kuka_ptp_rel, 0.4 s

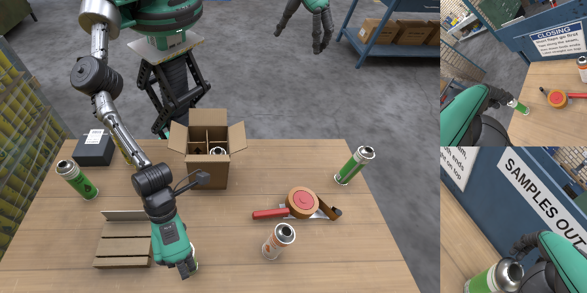R joints 58 42 -44 43 45 -51 23, 640 -503 195, 0 1 -100, 90 -44 0, 61, tips 15 9 125, 24 86 126, 7 84 126, -9 40 66, -21 40 59. L joints 91 12 -59 80 50 -101 54, 553 -7 521, 0 0 -100, -100 0 0, 96, tips 15 12 123, 21 -106 124, 4 -106 125, -13 -107 122, -28 -104 102. Torso joints 374. Base. Camera 783 -551 784, -40 47 -78, 73 68 3

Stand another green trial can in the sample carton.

R: PTP_REL {A1 0.03, A2 -0.03, A3 -0.02, A4 -0.05, A5 0.00, A6 0.01, A7 -0.01}
R: GRIP(51.1)
R: SET_thumb({thumb_x 0.2, thumb_y 3.5, thumb_z 0.0})
R: SET_index({index_x 0.0, index_y -4.3, index_z 0.0})
R: SET_middle({middle_x 0.0, middle_y -7.5, middle_z 0.1})
